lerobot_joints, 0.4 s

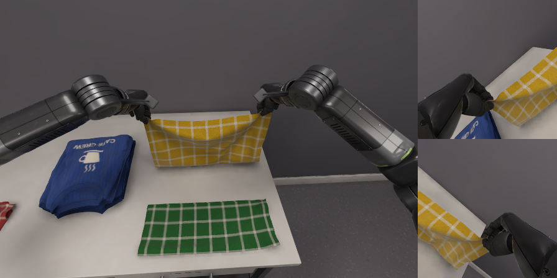R joints 60 44 -47 107 41 -76 40, 561 -202 1113, 22 3 -97, 96 14 22, 0, tips 15 44 122, 21 55 126, 4 53 124, -13 49 122, -28 50 109. L joints 77 47 -73 107 44 -68 55, 562 170 1102, 22 -3 -97, -97 13 -22, 0, tips 14 -37 125, 20 -52 126, 4 -48 126, -12 -47 122, -27 -49 109. Torso joints 390. Base. Head -3 45. Camera 74 -4 1484, 71 -4 -71, -5 -100 0
{"right_j1.pos": 59.7, "right_j2.pos": 44.2, "right_j3.pos": -47.3, "right_j4.pos": 107.1, "right_j5.pos": 41.2, "right_j6.pos": -76.3, "right_j7.pos": 39.8, "right_grip.pos": 0, "right_thumb_x.pos": 15.0, "right_thumb_y.pos": 44.0, "right_thumb_z.pos": 122.3, "right_index_x.pos": 21.2, "right_index_y.pos": 54.5, "right_index_z.pos": 125.7, "right_middle_x.pos": 3.8, "right_middle_y.pos": 53.1, "right_middle_z.pos": 124.1, "right_ring_x.pos": -12.7, "right_ring_y.pos": 48.8, "right_ring_z.pos": 121.8, "right_little_x.pos": -27.9, "right_little_y.pos": 50.3, "right_little_z.pos": 109.4, "left_j1.pos": 77.0, "left_j2.pos": 46.6, "left_j3.pos": -73.1, "left_j4.pos": 106.7, "left_j5.pos": 43.9, "left_j6.pos": -67.9, "left_j7.pos": 55.3, "left_grip.pos": 0, "left_thumb_x.pos": 14.0, "left_thumb_y.pos": -37.3, "left_thumb_z.pos": 125.4, "left_index_x.pos": 20.1, "left_index_y.pos": -51.6, "left_index_z.pos": 125.9, "left_middle_x.pos": 4.4, "left_middle_y.pos": -48.3, "left_middle_z.pos": 126.4, "left_ring_x.pos": -12.5, "left_ring_y.pos": -46.9, "left_ring_z.pos": 121.8, "left_little_x.pos": -27.3, "left_little_y.pos": -48.7, "left_little_z.pos": 109.0, "t1.pos": 389.6, "forward.pos": 0.0, "left.pos": 0.0, "turn_left.pos": 0.0, "pan.pos": -2.9, "tilt.pos": 44.7}

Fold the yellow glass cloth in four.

{"right_j1.pos": 54.9, "right_j2.pos": 47.5, "right_j3.pos": -47.4, "right_j4.pos": 114.2, "right_j5.pos": 40.4, "right_j6.pos": -77.7, "right_j7.pos": 43.5, "right_grip.pos": 0, "right_thumb_x.pos": 16.9, "right_thumb_y.pos": 54.2, "right_thumb_z.pos": 118.6, "right_index_x.pos": 20.2, "right_index_y.pos": 44.1, "right_index_z.pos": 121.3, "right_middle_x.pos": 3.9, "right_middle_y.pos": 51.0, "right_middle_z.pos": 123.2, "right_ring_x.pos": -12.7, "right_ring_y.pos": 49.1, "right_ring_z.pos": 121.8, "right_little_x.pos": -27.9, "right_little_y.pos": 50.3, "right_little_z.pos": 109.4, "left_j1.pos": 74.6, "left_j2.pos": 49.6, "left_j3.pos": -75.2, "left_j4.pos": 113.5, "left_j5.pos": 42.1, "left_j6.pos": -69.6, "left_j7.pos": 59.6, "left_grip.pos": 0, "left_thumb_x.pos": 17.2, "left_thumb_y.pos": -60.2, "left_thumb_z.pos": 116.8, "left_index_x.pos": 19.6, "left_index_y.pos": -39.6, "left_index_z.pos": 121.7, "left_middle_x.pos": 4.8, "left_middle_y.pos": -41.6, "left_middle_z.pos": 122.8, "left_ring_x.pos": -12.5, "left_ring_y.pos": -47.5, "left_ring_z.pos": 121.8, "left_little_x.pos": -27.2, "left_little_y.pos": -48.7, "left_little_z.pos": 109.0, "t1.pos": 389.6, "forward.pos": -0.1, "left.pos": 0.0, "turn_left.pos": 0.0, "pan.pos": -2.9, "tilt.pos": 44.8}
